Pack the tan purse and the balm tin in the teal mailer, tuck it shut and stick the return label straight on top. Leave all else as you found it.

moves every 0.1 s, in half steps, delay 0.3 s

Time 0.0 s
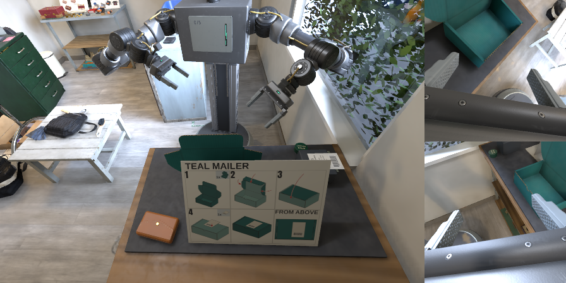C548 R458617441579553470471489405110e356611486 L532633397429566476451478585110e624609452

hold
R500496500 L500496500
R500488500e500488500 L500488500e500488500
R500476500e500476500 L500476500e500476500
R500464500e500464502 L500464500e500464500
R500456502e500456500 L500456502e500456500
R500444502e500448498 L500444502e498450498
R500442500e501444496 L500442502e498448498
R500444500e500446498 L500444500e498448498
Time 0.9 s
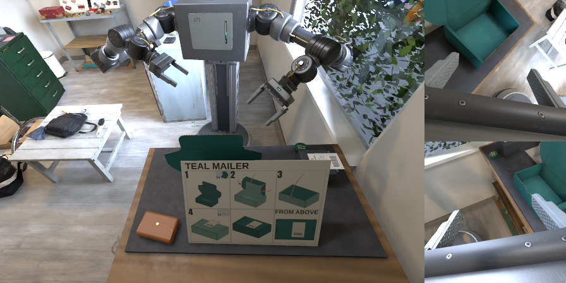C548 R458613441579553470471489405110e356607486 L532630397429566476451478585110e624605452

R500452500e500452500 L500452500e500450500
R500452500e500454500 L500452500e500450500
R500454500e500452500 L500452500e500452500
R500454500e500452500 L500452500e500454500
R500452500e500452500 L500452500e500454500
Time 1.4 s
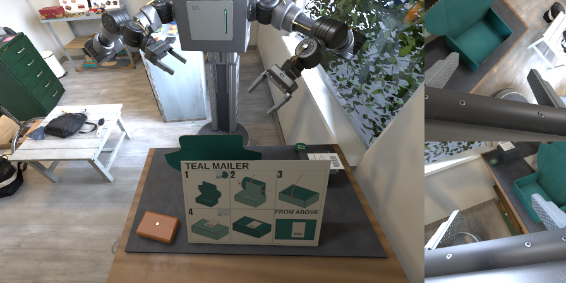C548 R458599441579553470471489405110e356594486 L532616397429566476451478585110e624592451

R500452500e500454500 L500454500e500452500
R500454502e500454500 L500454500e500452500
R500456502e500456502 L500454500e500454500
R500454500e500454500 L500452500e500454500
R500454500e500454500 L500454502e500454500
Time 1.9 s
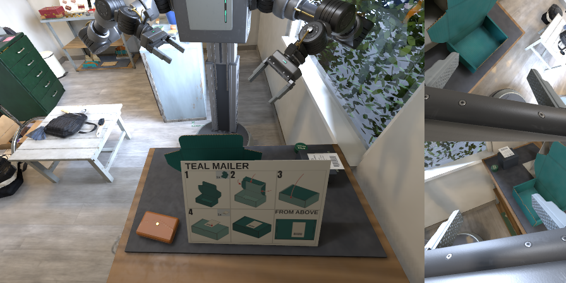C548 R458587441579553470471489405110e356582486 L532604397429566476451478585110e624580451

R500454500e500454500 L500454500e500454500
R500454500e500454500 L500454500e500454500
R500456500e500456500 L500456500e500456500
R500464500e500462502 L500464502e502460502
R500474500e499472504 L500474500e501468504
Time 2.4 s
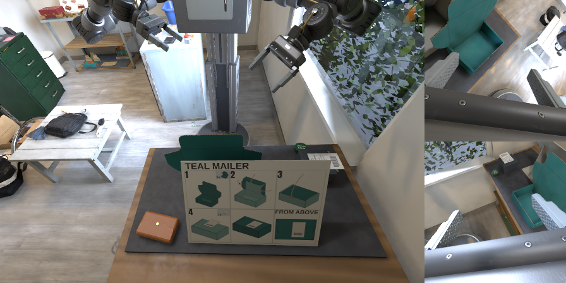C548 R458576441579553470471489405110e356571486 L532592397429566476451478585110e624569451

R500486500
hold
hold
hold
hold
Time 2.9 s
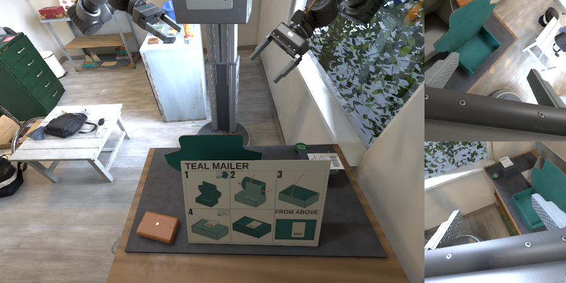C548 R458568441579553470471489405110e356562486 L532585397429566476451478585110e624560452

hold
L500498502 B501500498
B506500490
R498500500 B515500477
L495500495 B525499463
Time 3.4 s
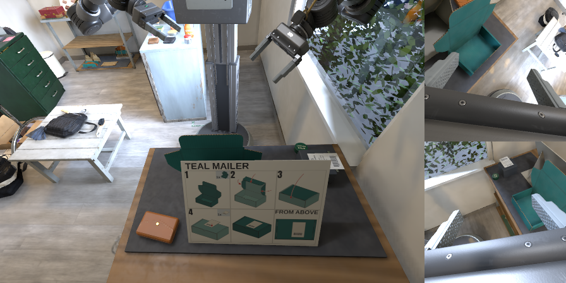C548 R458568441579553470471489405110e356562486 L532585397429566476451478585110e624560452

R491504492 B533499451
B541498440
R492502497 L492502497 B546497431
B550497424
B554496420
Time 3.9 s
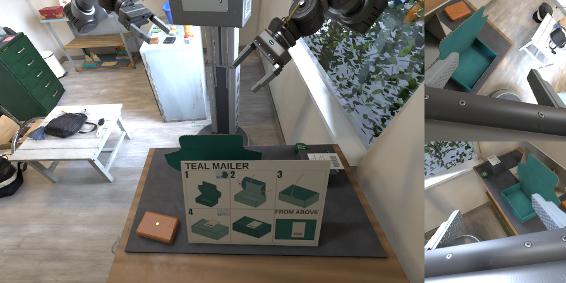C548 R443568435575553461460489409110e349562491 L512584384426566484461478590110e612560431

B554496421
L496500499 B553496421
B550496426
B547497431
B541497440
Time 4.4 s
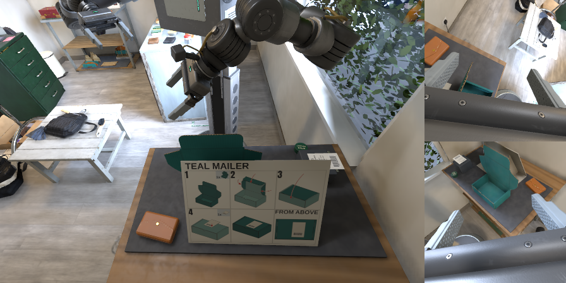C548 R406568429562553442437489423110e331562509 L457585361425566505487478597110e569560380

B534498450
L506498503 B526499462
B516499478
R508496501 L510496502
R510496500 L512496500 B501499501
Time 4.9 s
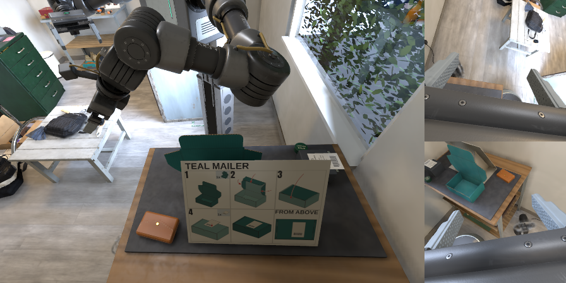C548 R375568432548552429421490439110e319562527 L410585354428566522509478597110e520560347

B500499511
B500499520
B500499529
R499502496 L498502498 B500499538
B500499546
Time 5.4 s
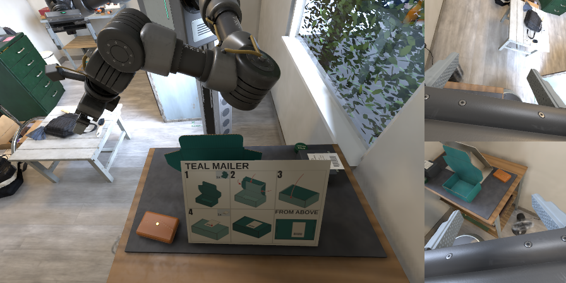C548 R373568431547552429421489440110e317562528 L409584352428566522510478597110e514560343

B500499553
L506498501 B500499559
B500499566
B500499572
R500500498 L500500498 B500499576
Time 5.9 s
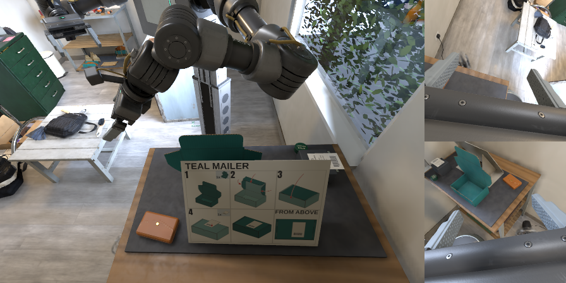C548 R384568417557553437431489428110e314562506 L431585345425566510494478597110e535560351

B500499581
L504500501 B500499585
B501499587
B501499587
B501499588
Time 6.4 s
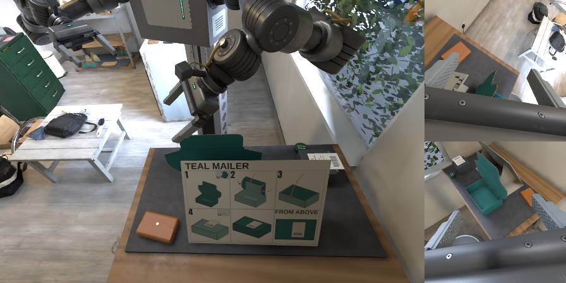C548 R407568398572552455453489412110e316562467 L472585341425566490469478592110e569560374

B500499587
L500498502 B501499586
B501499584
B501499580
L498500500 B501499577
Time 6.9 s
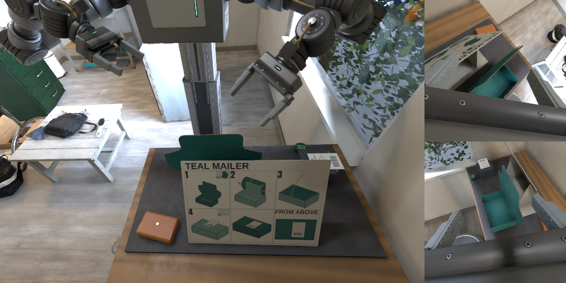C548 R440568385582553479482489402110e331562423 L519585351432566468442478578110e601560412

B501499572
B501499567
B501499560
B501499552
B501499545
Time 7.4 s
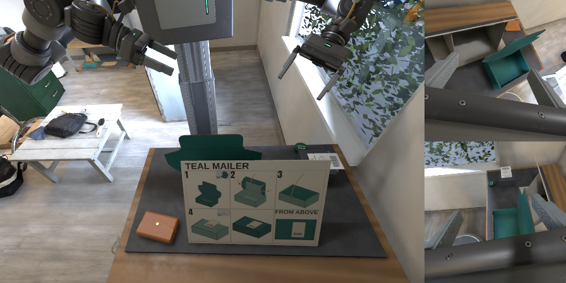C548 R470568383585553502509489401110e356562388 L556585371443566450423478560110e618560453

R496500499 L496500497 B501499538
B501499529
R496500499 B500499521
L496498499 B500499512
L496498499
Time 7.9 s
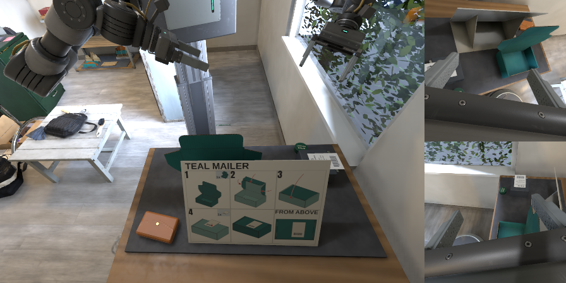C548 R489568385583553516526489404110e377562370 L575585388452566442414478546110e623560482

R496498499
R496500497
hold
hold
hold
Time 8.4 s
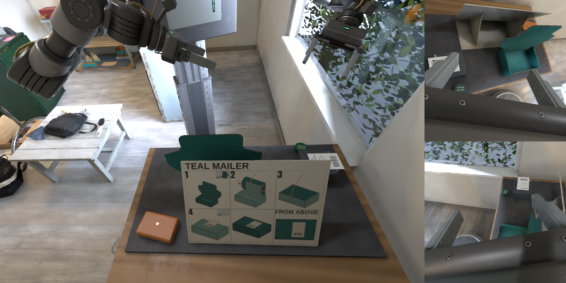C548 R491568386583553519529489405110e382562367 L577585391454566440412478543110e624560488

hold
hold
hold
L500504498 B500500500
L501522492504494501500
L505558481510484500500e494516487
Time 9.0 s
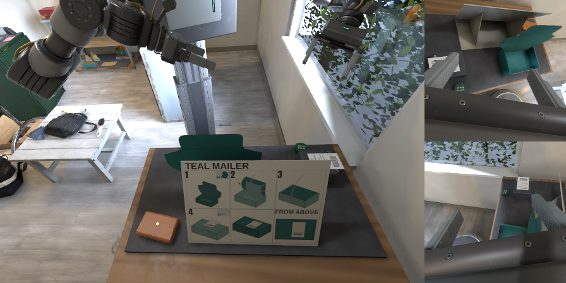C548 R492568386583553519528489405110e382562367 L577585391454566440413478543110e624560487

L509602469518472499500e489528478
L512648465525462498500e485536469
L514686474530454493500e479548466
L517708493532450487500e475552466
L520712515532448479500e471554465
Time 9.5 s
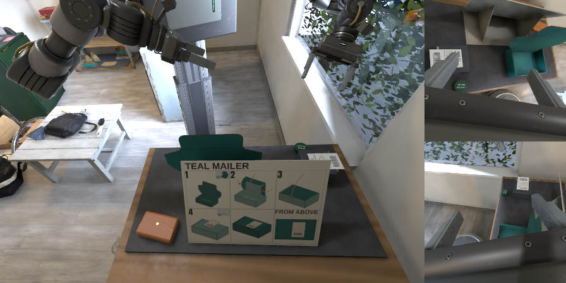C548 R492568386583553519528489405110e382562367 L579598387462571441408475530110e622563485

L521702536528452474500e471554469
L520674550525458472500e472550475
L520636552518466475500e475540482
L516590541511476480500e482528487
L510550526506488487500e491516494
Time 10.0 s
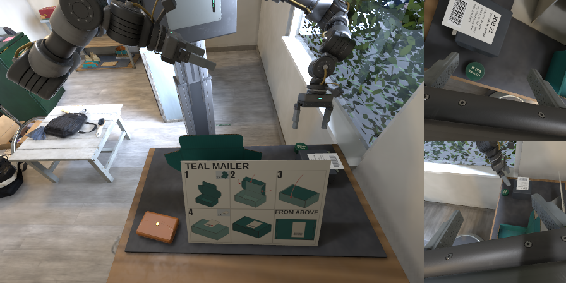C548 R492568386583553519528489405110e382562367 L583648388495588452402487486110e616575476

hold
hold
hold
R481522481502504502500
R462546459501508504500
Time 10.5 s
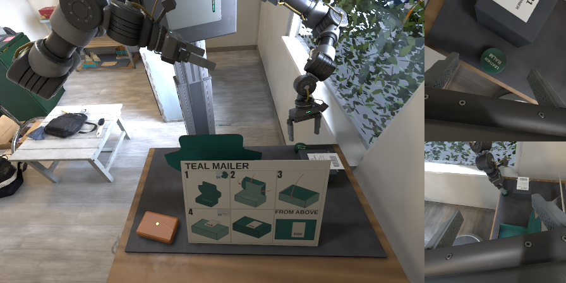C548 R492568386583553519528489405110e382562367 L586664395512591459404500472110e612582473

R447566441501510506500
R443572436501510506496 L498498500500500500470
R442576432503512509500
R444578432503512509500
R446576435501512508500
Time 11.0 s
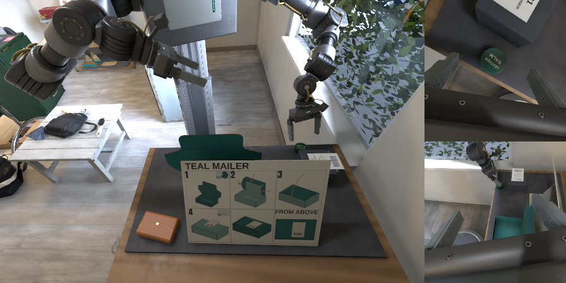C548 R486576379582554516525491404110e374566371 L586664395512591459404500472110e612582473

R446580435501512506500
R444580432501514506500 L500500502
R446582433503514509500
R448578433503514509500
R450582433503514509500
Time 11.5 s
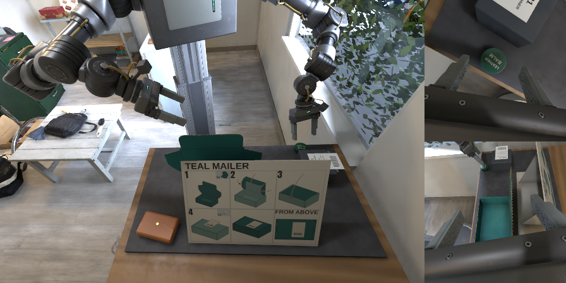C548 R471597361580560508515494401106e362571379 L586664395512591459404500472080e612582473

R452582432502514511500
R454582432502516511500
R456584432502516511500
R456588432502518511500
R460586433502518512500
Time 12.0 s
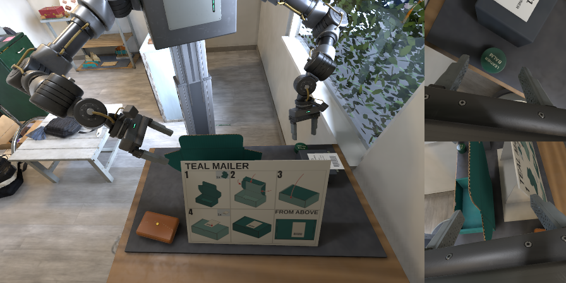C548 R458617344576565501504497400106e358574383 L586664395512591459404500472080e612582474

R460586431502520512500
R465586430502522512500
R469590430502522514500
R473590431504524515500
R475590431503526517500
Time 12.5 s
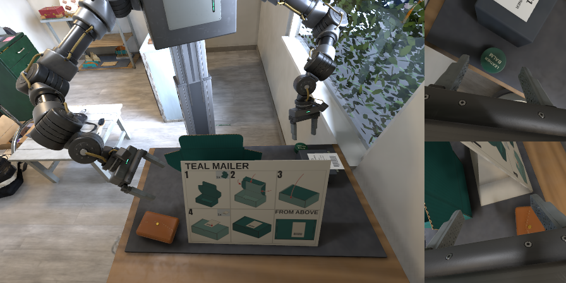C548 R448638327569572492489500401106e363578382 L586664395512591459404500472080e612582474

R480584436503526517500
R486570445502522514500
R493542467502514511500
hold
hold
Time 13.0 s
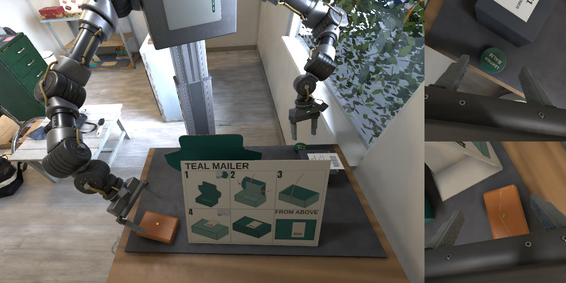C548 R441660311557580482470500405106e377583377 L586664395512591459404500472080e612582473

hold
hold
R510526502 L501528496500498500500
R518552503498502498500 L503554492
R520566503 L504568490
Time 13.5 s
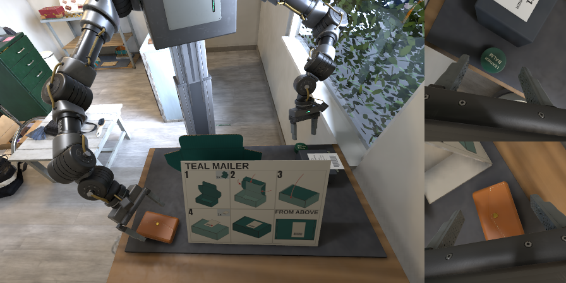C548 R440663308554582480466500406106e383583375 L586664395512591459404500472080e612582473

R516560499 L504560488500500500500
R515552496500500500500 L502554490
R513548496 L501548494
R507530497 L503532496
hold
